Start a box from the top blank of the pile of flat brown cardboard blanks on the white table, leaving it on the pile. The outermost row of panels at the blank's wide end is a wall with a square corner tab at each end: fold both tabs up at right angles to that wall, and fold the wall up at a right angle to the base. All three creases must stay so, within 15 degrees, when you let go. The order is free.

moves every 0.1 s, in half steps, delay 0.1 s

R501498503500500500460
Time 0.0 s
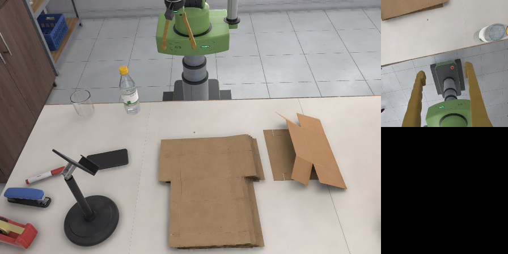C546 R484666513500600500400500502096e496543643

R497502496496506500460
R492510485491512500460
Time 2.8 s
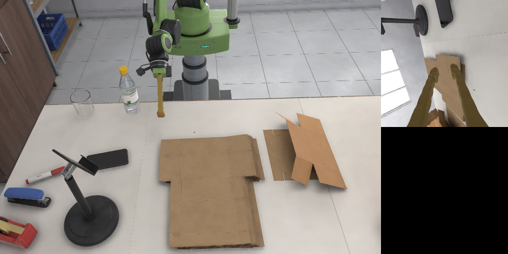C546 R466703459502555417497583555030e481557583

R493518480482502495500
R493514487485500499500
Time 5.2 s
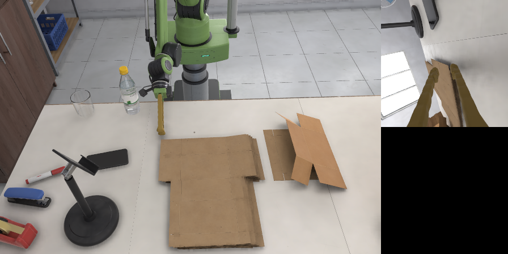C546 R464720456502546411499589546030e478577574

hold
hold
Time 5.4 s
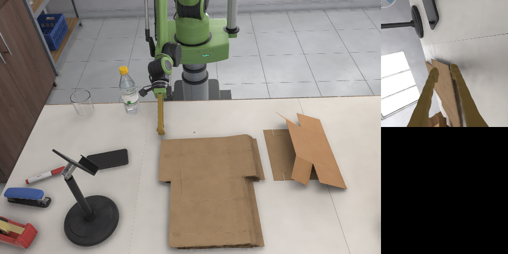C546 R464720456502546411499589546030e478577574

hold
R500502500
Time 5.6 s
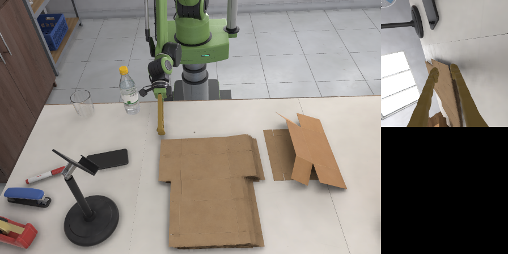C546 R464720456502546411499589546030e478577574

R496504498
R495506497
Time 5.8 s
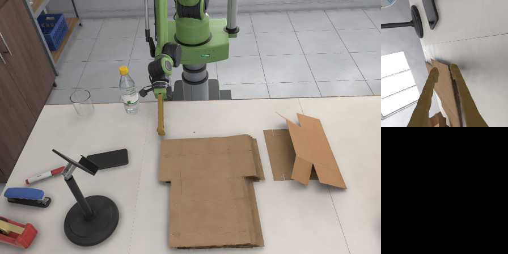C546 R464721455502546411499589546030e478578573

R495504497
R497504496
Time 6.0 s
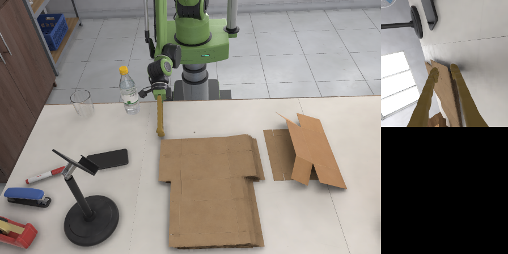C546 R464722454502546411499589546030e477579572

R497504496
R496506498
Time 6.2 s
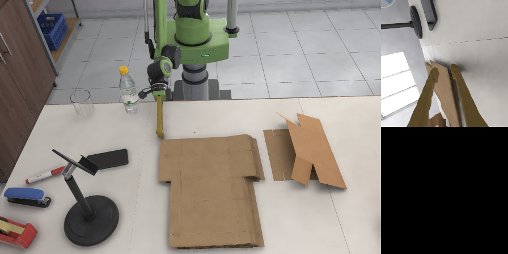C546 R464722454502546411499589546030e477579571

R495506497
R499498502
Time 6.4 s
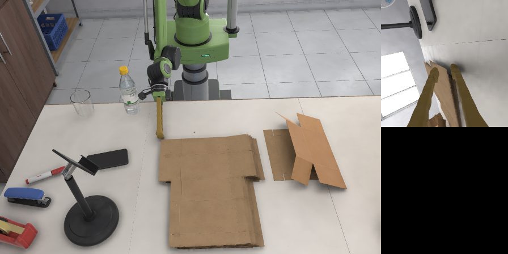C546 R463723454502546411499589546029e477580570

hold
hold
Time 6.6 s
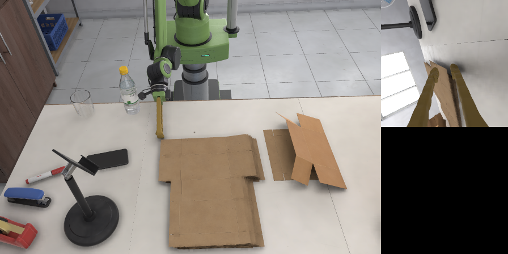C546 R463723454502546411499589546029e477579571

hold
hold
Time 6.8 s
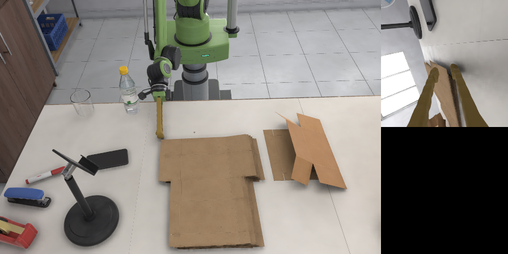C546 R463723454502546411499589546029e477579571

hold
R498498499
